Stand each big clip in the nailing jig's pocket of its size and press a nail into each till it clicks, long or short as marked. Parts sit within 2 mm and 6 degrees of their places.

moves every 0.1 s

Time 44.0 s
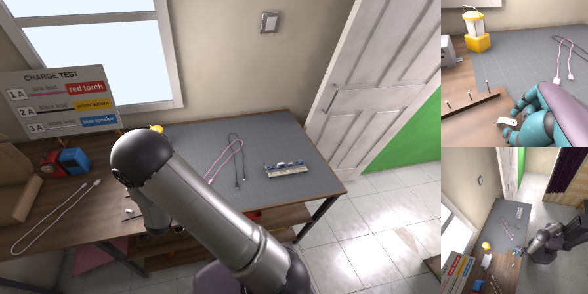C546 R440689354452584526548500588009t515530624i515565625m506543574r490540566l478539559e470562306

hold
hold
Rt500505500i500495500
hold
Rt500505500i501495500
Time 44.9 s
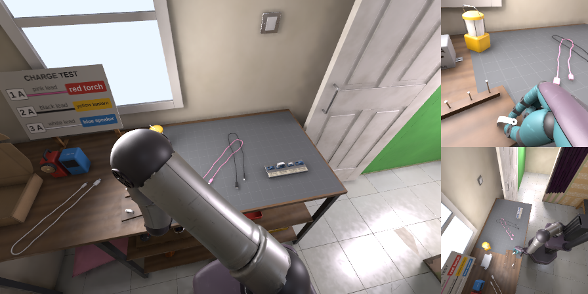C546 R440689354452584526548500588000t515536625i516558626m506543574r490540566l478539559e469562306

Rt501506498i501494498m500500497r500500497l501500497
Rt501508498i501493498
Rm500500497r500500497
Rm500500497r500500497l500500498
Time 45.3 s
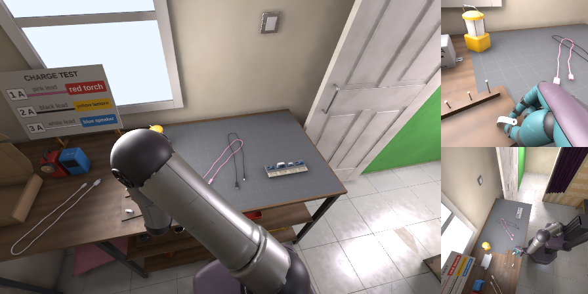C546 R440689354452584526548500588000t515536625i516557626m506544571r490540563l479539556e469562306

Rm500500497
hold
Rm500500497r500501498l500501499
R501494499
R501485499
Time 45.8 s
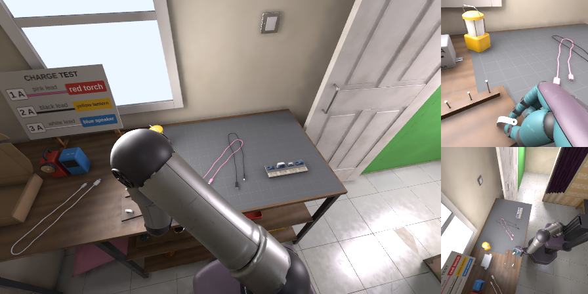C546 R440689354452584526548500588000t515536625i516557626m506544567r490541560l479540554e470562306

R501472499
R501461500
R501455500
R501452499
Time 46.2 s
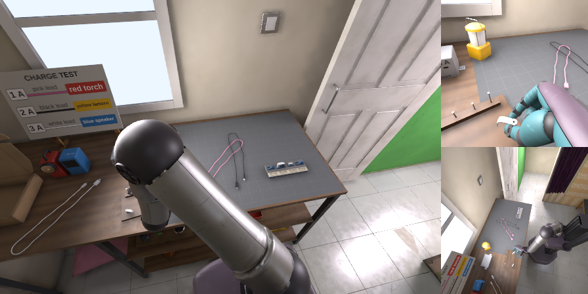C546 R440678354452584526548500588000t515536625i516557626m506544567r490541559l478540554e476552302

R501460499
R501476499
hold
hold
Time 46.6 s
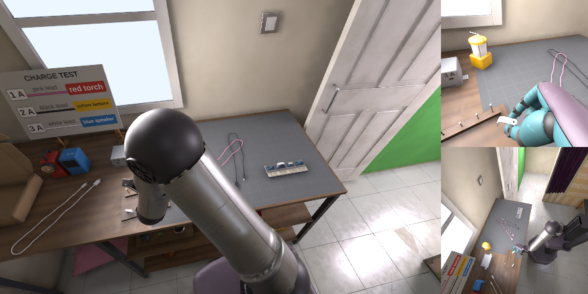C546 R440668354452584526548500588000t515536625i516557626m506544567r490541559l478540554e483545298

hold
hold
B500504500
B501514500
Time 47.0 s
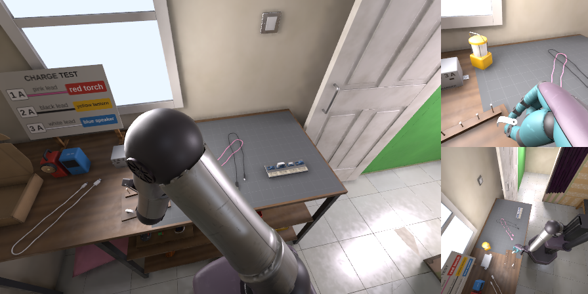C546 R440668354452584526548500588000t515536625i516557626m506544567r490541559l478540554e483545298

R500499499 B503529500
B505543499
B506553499
B506558499
